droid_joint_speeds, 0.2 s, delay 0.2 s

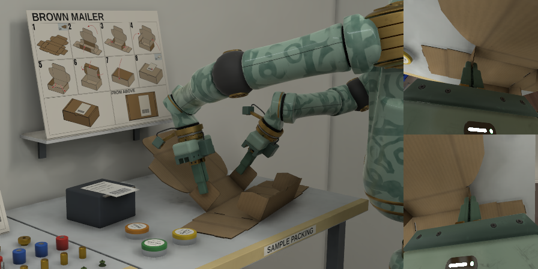R joints 53 31 -74 106 50 -96 102, 508 -118 864, 55 0 -84, -2 -100 -1, 2. L joints 82 8 -102 51 131 -101 71, 513 92 861, -30 1 -95, -3 -100 0, 2. Torso joints 357. Base. Camera -176 1432 1280, 45 -87 -19, -89 -46 1

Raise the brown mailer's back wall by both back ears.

[0.00, 0.00, 0.00, 0.01, 0.00, -0.01, 0.01, 0.76, 0.00, 0.01, 0.00, 0.02, 0.00, 0.00, 0.01, 1.00, 0.000, 0.000, 0.000, 0.00]
